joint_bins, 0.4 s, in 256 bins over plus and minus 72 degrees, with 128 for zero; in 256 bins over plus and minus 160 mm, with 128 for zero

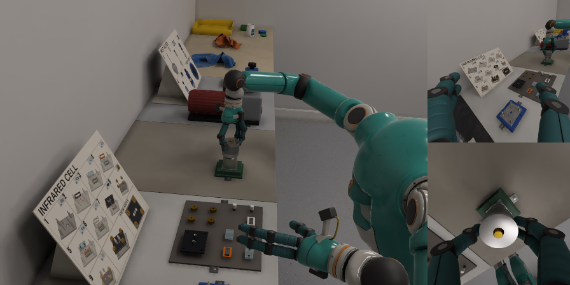R joints 74 89 -30 101 94 -102 167, 491 -395 113, 0 0 -100, -70 -72 0, 52, tips 0 -36 145, 12 34 147, -12 33 146. L joints 34 57 53 113 -69 80 -130, 461 369 314, 65 -75 -16, -75 -59 -29, 126, tips 0 75 145, 12 -74 147, -12 -74 147. Torso joints 361. Base. Camera 604 1105 869, -3 -89 -45, -100 2 3

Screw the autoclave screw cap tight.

128 128 128 128 128 128 129 76 128 121 129 128 132 129 128 132 128 128 128 128 128 128 128 128 255 128 128 128 128 128 128 128 128 128 128 128 128 128
